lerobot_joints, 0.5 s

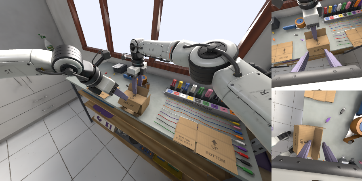R joints 106 -1 -121 35 -55 86 -19, 617 -76 123, 0 0 -100, 77 -64 0, 50. L joints 113 37 -103 111 -91 54 34, 510 28 183, 41 -40 -82, -71 -71 0, 70. Torso joints 316. Base. Head -7 38. Camera 156 -11 478, 78 -9 -61, -12 -99 0
{"right_j1.pos": 105.6, "right_j2.pos": -1.3, "right_j3.pos": -121.4, "right_j4.pos": 35.5, "right_j5.pos": -55.0, "right_j6.pos": 85.5, "right_j7.pos": -19.2, "right_grip.pos": 39, "left_j1.pos": 112.8, "left_j2.pos": 36.6, "left_j3.pos": -102.9, "left_j4.pos": 111.1, "left_j5.pos": -91.4, "left_j6.pos": 54.1, "left_j7.pos": 33.5, "left_grip.pos": 55, "t1.pos": 315.8, "forward.pos": 0.0, "left.pos": 0.0, "turn_left.pos": 0.0, "pan.pos": -6.9, "tilt.pos": 37.9}

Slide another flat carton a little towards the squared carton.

{"right_j1.pos": 115.3, "right_j2.pos": 7.2, "right_j3.pos": -119.1, "right_j4.pos": 49.6, "right_j5.pos": -54.1, "right_j6.pos": 88.7, "right_j7.pos": -14.8, "right_grip.pos": 39, "left_j1.pos": 112.7, "left_j2.pos": 36.6, "left_j3.pos": -102.9, "left_j4.pos": 111.2, "left_j5.pos": -91.5, "left_j6.pos": 54.0, "left_j7.pos": 33.6, "left_grip.pos": 55, "t1.pos": 315.7, "forward.pos": 0.0, "left.pos": 0.0, "turn_left.pos": 0.0, "pan.pos": -6.9, "tilt.pos": 37.9}
